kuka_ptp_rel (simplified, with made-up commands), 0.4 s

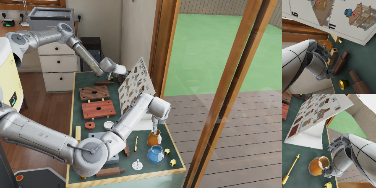R joints 62 34 -50 80 75 -62 -13, 758 -79 120, 0 0 -100, 49 87 0, 65, tips 12 10 134, 26 91 135, 6 91 135, -11 44 72. L joints 52 73 -86 100 16 -66 60, 655 543 59, -1 67 -74, -100 -2 0, 38, tips 14 -23 134, 25 -78 136, 7 -78 136, -11 -43 71. Torso joints 724. Base. Camera 452 -827 866, 22 79 -57, 97 -21 9

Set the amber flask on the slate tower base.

R: PTP_REL {A1 -0.07, A2 0.27, A3 0.08, A4 0.25, A5 0.12, A6 -0.08, A7 -0.02}
R: GRIP(65.0)
L: PTP_REL {A1 0.04, A2 0.12, A3 0.05, A4 0.36, A5 0.05, A6 -0.25, A7 -0.02}
L: GRIP(38.7)
